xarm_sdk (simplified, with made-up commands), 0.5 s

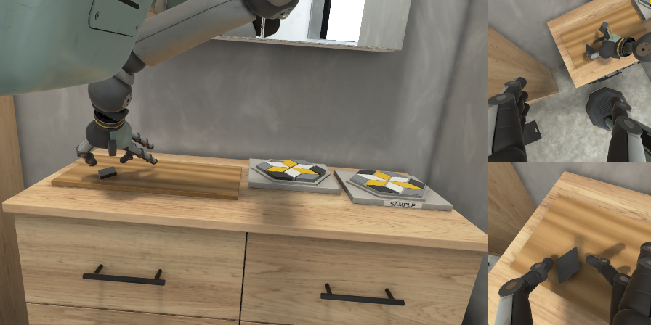R 582 84 58, 59 26 -76, 43 -90 3, 51, tips 0 -35 145, 23 102 129, 0 34 147, -23 103 129. L 425 265 333, 41 -13 -90, -51 -85 -11, 126, tips 0 76 145, 23 -74 147, 0 -74 147, -23 -74 147. Base. Camera -208 -209 315, 96 -4 -29, -2 -100 7
right.set_servo_cartesian([582.1, 84.1, 57.9, 178.0, -40.1, 27.0])
right.set_gripper_position(346)
right.move_thumb(0.0, -35.0, 144.7)
right.move_index(23.0, 102.2, 129.4)
right.move_middle(0.0, 34.0, 146.8)
right.move_ring(-23.0, 102.8, 128.9)
left.set_servo_cartesian([425.3, 265.4, 333.3, -173.3, -24.8, -33.7])
left.set_gripper_position(850)
left.move_thumb(0.0, 75.7, 144.9)
left.move_index(23.0, -74.1, 146.5)
left.move_middle(0.0, -74.1, 146.5)
left.move_ring(-23.0, -74.1, 146.5)
base.move(0.0, 0.0, 0.0)

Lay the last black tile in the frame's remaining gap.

right.set_servo_cartesian([581.1, 85.4, 30.6, 178.1, -40.1, 27.6])
right.set_gripper_position(274)
right.move_thumb(0.0, -29.9, 143.7)
right.move_index(23.0, 99.2, 132.4)
right.move_middle(0.0, 24.9, 144.8)
right.move_ring(-23.0, 98.8, 131.9)
left.set_servo_cartesian([425.4, 265.2, 333.3, -173.3, -24.8, -33.7])
base.move(-0.1, -0.1, 0.0)
